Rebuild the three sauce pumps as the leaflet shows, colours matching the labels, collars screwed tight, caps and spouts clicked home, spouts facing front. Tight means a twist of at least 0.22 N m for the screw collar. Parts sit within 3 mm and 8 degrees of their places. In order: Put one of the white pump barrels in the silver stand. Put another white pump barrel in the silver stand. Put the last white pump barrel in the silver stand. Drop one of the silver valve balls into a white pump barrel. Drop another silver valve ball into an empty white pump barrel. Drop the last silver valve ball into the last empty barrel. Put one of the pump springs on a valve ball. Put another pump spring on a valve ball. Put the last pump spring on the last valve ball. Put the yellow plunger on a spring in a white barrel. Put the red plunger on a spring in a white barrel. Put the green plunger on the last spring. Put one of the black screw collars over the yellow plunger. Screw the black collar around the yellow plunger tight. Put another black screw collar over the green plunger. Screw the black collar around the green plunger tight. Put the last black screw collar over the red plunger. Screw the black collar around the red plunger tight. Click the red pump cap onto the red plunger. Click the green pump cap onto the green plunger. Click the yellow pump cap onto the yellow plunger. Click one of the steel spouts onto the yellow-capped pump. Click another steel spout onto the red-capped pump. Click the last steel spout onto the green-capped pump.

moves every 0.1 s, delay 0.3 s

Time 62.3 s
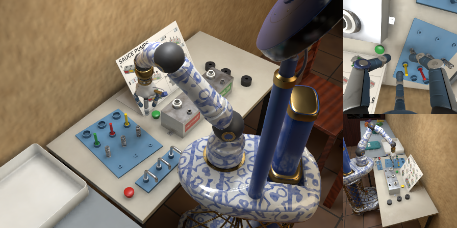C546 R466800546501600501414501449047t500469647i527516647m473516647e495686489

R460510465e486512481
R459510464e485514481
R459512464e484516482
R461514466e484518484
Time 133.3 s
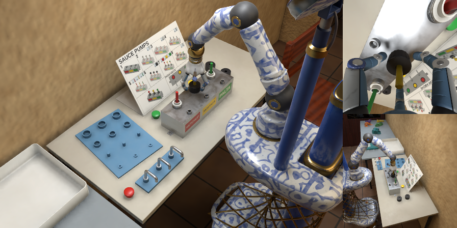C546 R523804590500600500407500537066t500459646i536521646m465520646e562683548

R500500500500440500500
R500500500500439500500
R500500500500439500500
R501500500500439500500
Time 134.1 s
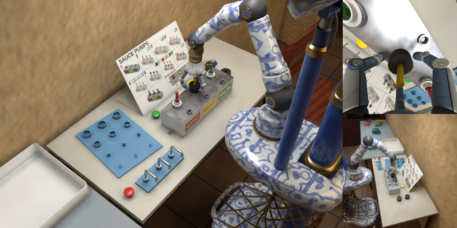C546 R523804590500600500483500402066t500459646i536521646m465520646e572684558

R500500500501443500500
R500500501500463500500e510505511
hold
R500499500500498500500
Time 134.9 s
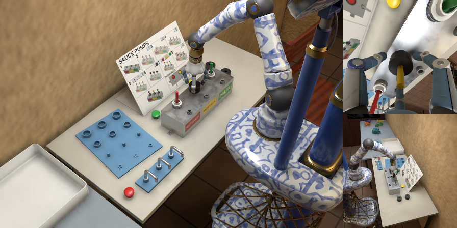C546 R523804590500600500580500440066t500459646i536521646m465520646e577686564

Rt500505500i496498500m504498500e505502505
R501500500500502500500t500504500i496497500m504498500
R500500500500502500500t500504500i496497500m501499500
R500500500500503500500t500504500i496498500m499500500
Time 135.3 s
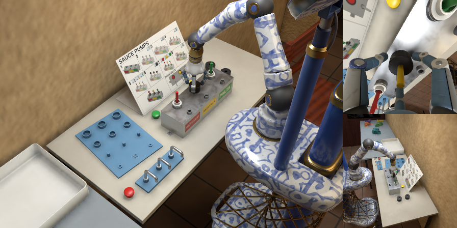C546 R523804590500600500579500439058t500463646i532519646m468518646e578686565

R500500500500503500500t500504500i500501500m499500500
R500500500500504500500t500501500i499500500m501499500
R500500500500509500500t500505498i491495497m510494497
R500500500500516500500t500511496i483491494m517491495
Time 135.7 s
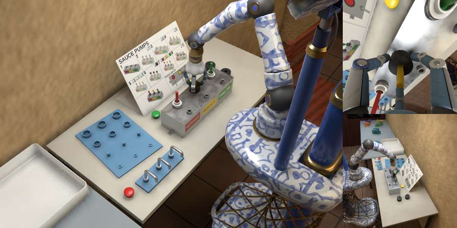C546 R523804590500600500577500436053t500468646i530517647m468518647e578686565

R500500500500528500500t500515494i478488491m520488492
R500500500500540500500t500514495i479489492m519489493
R500500500500550500500
R500500499500555501500i479490492
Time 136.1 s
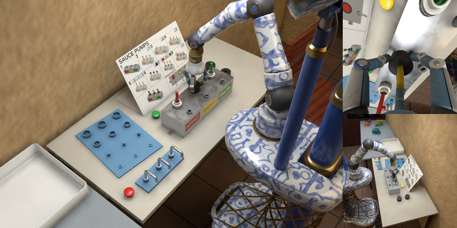C546 R523804590500600500565500424050t500469646i530516646m470517646e577686563

R499500499500558501500
R499500499500559500500i478491492
R499500499500559500500
R498500499500558500500
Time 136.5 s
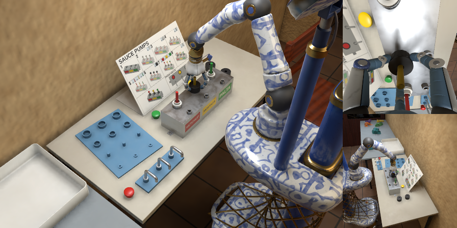C546 R523804590500600500498500400049t500469646i530515646m471517646e573684559

R498500499500558501500
R498500499500558501500
R498500499500559501500
R498500500500559500500
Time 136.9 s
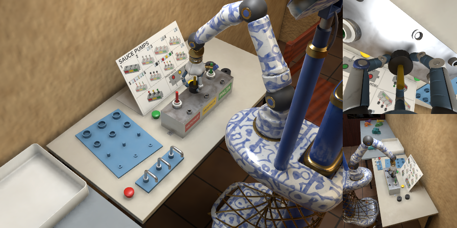C546 R523804590501600500424500435049t500469646i530515646m472516646e568683554

R498500500500558500500i479493492m517491493
R497500500500558501500
R498500500500558501500
R498500500500558501500
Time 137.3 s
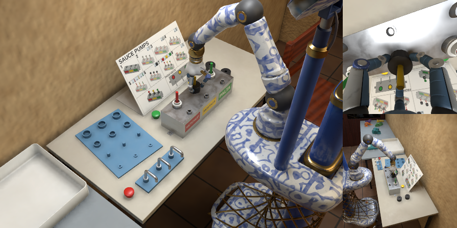C546 R524804590501600500401501515049t500468646i530514646m471515646e564683550

R498500501500559500500
R498500501500559500500t500516495i481492493m520492493
R498500501500558500500
R499500500500558500500
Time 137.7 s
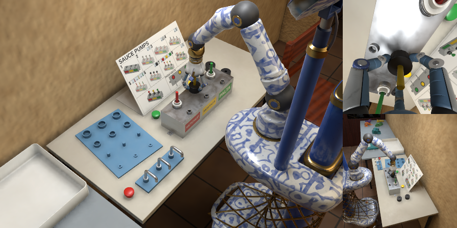C546 R523804590500600499445501584049t500468646i528515646m470515646e559684545

R499500500501559500500
R499500501501559500500
R499501501500559500500
R500501500500558500500
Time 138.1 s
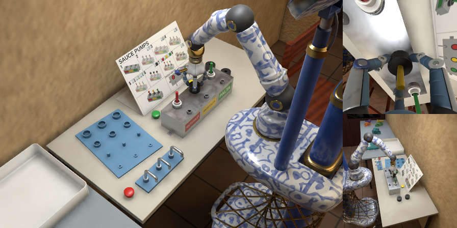C546 R523804590500600499525501597049t500469646i528516646m470516646e555685541

R500501500500559500500
R500501500500559500500
R500501500500558499500e483509485
R501501499500559499500
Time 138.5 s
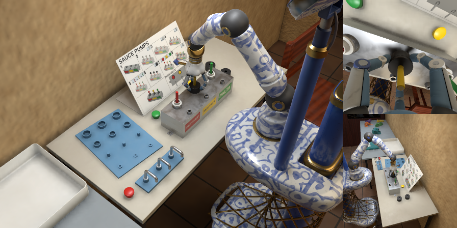C546 R523804590500600500589500545049t500470646i529516646m470517646e549687536

R501501498500558499500t500513495i479490492e482512483
R501501498499558500500
R500501498499558500500e481515484
R500501498500554499500
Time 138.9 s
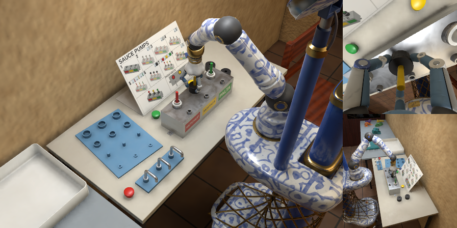C546 R523804590500600500593500463049t500470646i530516646m471517646e543691530

R500501498500536499500
Ri478493492m517490493
hold
hold
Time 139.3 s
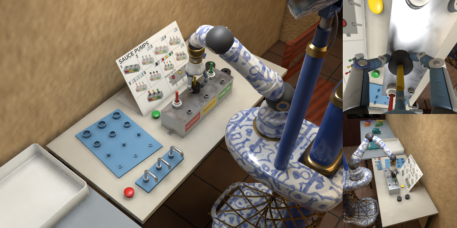C546 R523804591500600500539500408049t500469646i530515646m472517646e537696524

Rt500507498i488496497m509495497
R500501497499498500500t500501500i500499500m501500500
R499501498499497500500t500499500i501500500m499501500
R500501498499495500500t500499500i501501500m499501500
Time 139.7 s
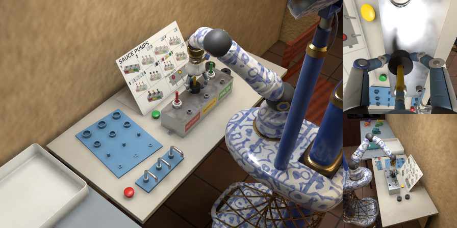C546 R523804591500600500534500406049t500469646i530515646m472516646e536696524

R500501498500487500500t500499500i501502500m498502500
R500501499500475500500t500498500i501502500m497502500
R500500499500459500500t500494500i504504500m495503500
R500500500500446500500t500493500i504505500
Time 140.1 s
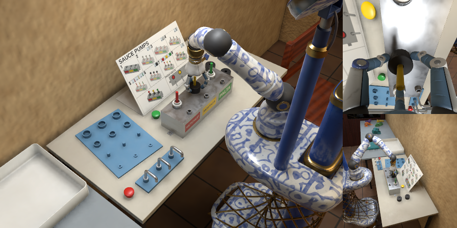C546 R523804590500600500542500409054t500465647i533516647m470517646e537695524

R501499501500441500500t500495500m497502500
R500499501500439500500i500501500m498501500
R500499500500439501500i499500500
R500500500500439501500
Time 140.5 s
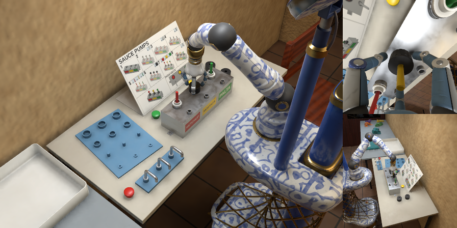C546 R523805590501600500591500458066t500459647i537521647m466520646e542691529

R500499500500439500500
R500499501500439500500
R500499500500438500500
R501500501500439500500
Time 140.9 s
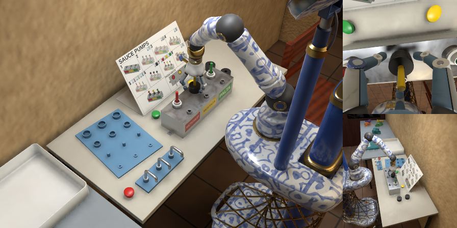C546 R523805590500600500590500543066t500459647i536521647m465521646e549687535

R500500500500439500500
R500499500500439500500
R500499500500439500500
R500500500500439500500
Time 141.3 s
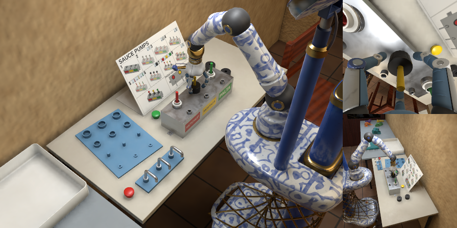C546 R523805590500600500523500597066t500459647i536521647m465521646e554685541

R500500501500439500500
R500500501500439500500
R500499500500439500500
R500499500500440500500
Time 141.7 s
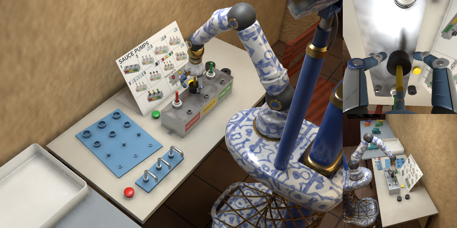C546 R523805590500600500440500580066t500459647i536521647m465521646e559683546

R501500500500439499500
R501500500500439499500
R500500500500439500500
R500500500500440500500
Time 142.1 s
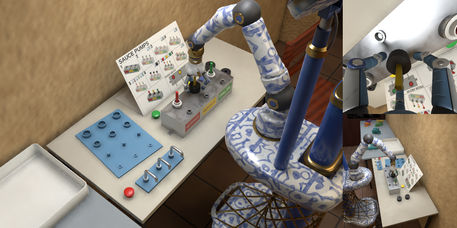C546 R523805590500600500400500504066t500459647i536521647m465521646e564683551

R500500500500439500500
R500500500500439500500
R500500501500438500500e509502510
R500500501500439499500
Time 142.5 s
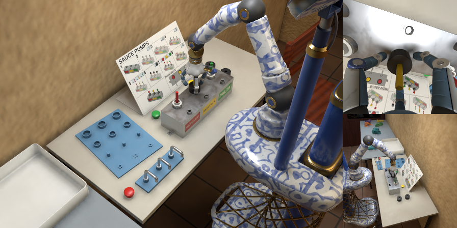C546 R523805590500600500433500426066t500459647i536521647m465521646e569684556

R500499500500439499500
R501499500500439500500
R501500500500440500500
R500500500500443500500
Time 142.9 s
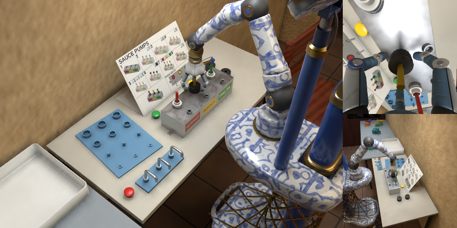C546 R523805590501600500516499401066t500459647i536521647m465521646e573685560

R500500500500463500500
hold
R500500500
hold
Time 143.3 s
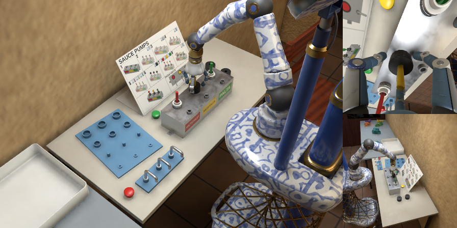C546 R523805590500600500579499439066t500459647i536521647m465521646e578686565

Rt500503500i498499500m502499500
Rt500505500i496498500m504497500
R500500500500501500500
Rt500505500i496497500m504498500
R500500500500502500500t500505500i496497500m504498500
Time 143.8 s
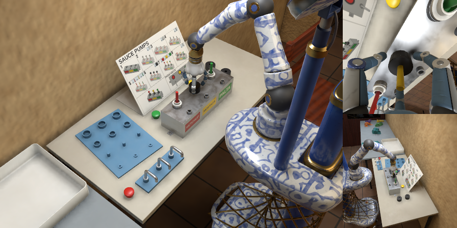C546 R523805590500600500580500440064t500460647i535520647m465520646e578687566

R500499500500502500500t500505500i496497500m504498500
R500499500500503500500t500505500i495498500m499500500
R500500500500503500500t500501500i499500500m500499500
R500500500500505500500t500506498i492496497m508495497
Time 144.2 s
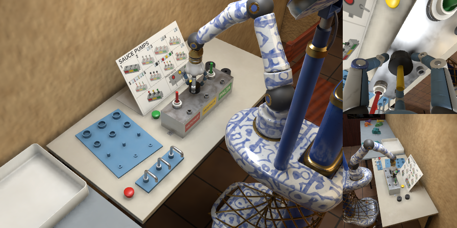C546 R523805590500600500579499438054t500467647i531517647m469518646e578686565

R500500500500509500500t500511496i484492494m517490494
R500500500500516500500t500515494i479489491m521488492
R500500500500528500500
R500499499500539501500t500514495i480490492
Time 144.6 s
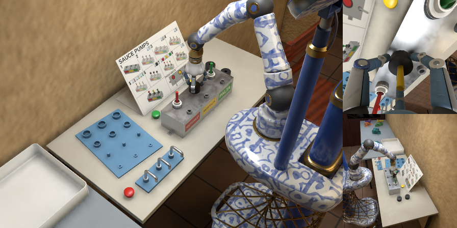C546 R523805590500600500575499433051t500469646i530517647m470518646e577686565

R500499499500549500500
R499499499500555500500
R499500499500559500500m518488493
R499500499500559500500
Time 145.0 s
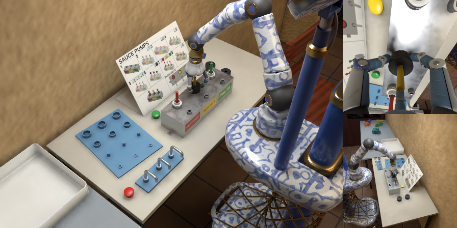C546 R523805590500600500538500408049t500469646i530516646m471518646e574685562

R499499499500558500500i478492492
R498499499500558500500
R498500499500559501500
R498500499500559501500
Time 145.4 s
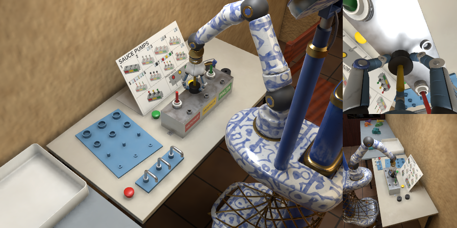C546 R523805590500600499457500410049t500469646i530515646m472517646e570684557

R498500500500558500500i479493493m517489493
R497500500500559500500
R497500500500558500500
R498500500500558501500
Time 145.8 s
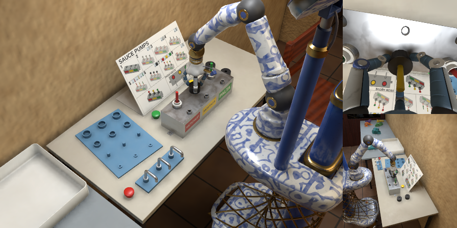C546 R524805590500600500404500473049t500468646i530515646m471516646e565683552

R498500500500559501500
R498500500500558500500
R498500501500558500500
R498500501500559500500e486503486
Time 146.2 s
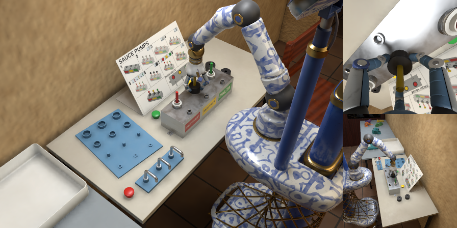C546 R523805590500600500415500553049t500468646i528515646m470515646e561683548

R499500500500559500500t500516495i482493494m520491493
R499500500500559500500
R499500500500558500500
R499500500500559500500
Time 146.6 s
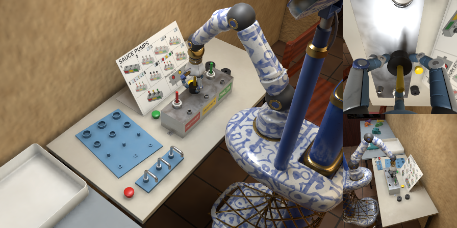C546 R523805590500600499484501599049t500468646i528516646m469515646e555685542

R500501500500559500500i482491493
R500501500500558500500
R500501500500558499500m521489492
R500501499500558499500
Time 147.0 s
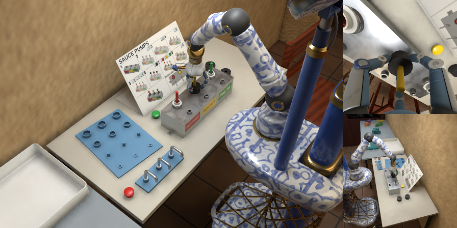C546 R523805590500600499564501577049t500469646i528517646m470517646e551686538

R500501499500558500500
R501501499500558500500i480491492m519487492
R501501499500558500500e483512485
R500501499499559499500i477494492m517486493
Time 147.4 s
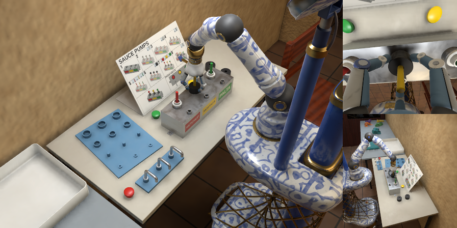C546 R523805590500600500600500504049t500470646i529516646m471518646e545689532

R500501499499559499500i474499492m514483493
R501501498500556499500i472505492m512481493
R501501497500537500500i472510493m509476493
R500501497500516500500i472514494m506471493
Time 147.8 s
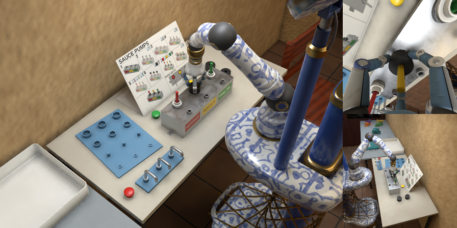C546 R522805590500600500571500429049t500470646i534507645m476522645e538694526

hold
hold
R498500498499501500500t500512496i482503496m506478495
Rt500504499i494501499m503494499
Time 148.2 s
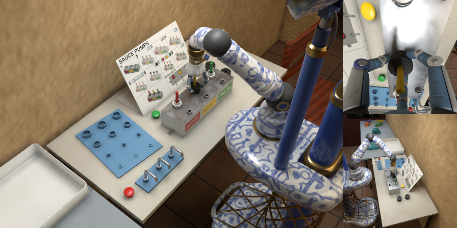C546 R523805591500600500536500407049t500468646i531508645m478526645e536696524

Rt500499500i501500500m500501500
Rm499501500
Rt500499500i500502500m497501500
R499497499500498500500t500499500i500503500m497501500
